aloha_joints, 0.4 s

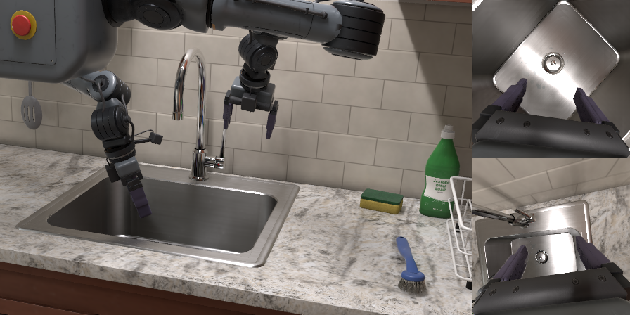R joints 46 80 -54 129 -66 -20 -51, 419 -332 353, 37 14 -92, 6 -99 -12, 94. L joints 61 3 -106 102 -58 -44 -61, 275 -117 177, 18 -29 -94, -85 -53 0, 94. Torso joints 652. Base. Camera -1044 -649 733, 93 22 -29, 24 -97 5
[1.057, 0.059, -1.858, 1.781, -1.014, -0.767, -1.069, 1.00, 0.807, 1.391, -0.945, 2.244, -1.160, -0.342, -0.895, 1.00, 0.652, 0.000, 0.000, 0.000]

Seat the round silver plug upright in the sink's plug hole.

done
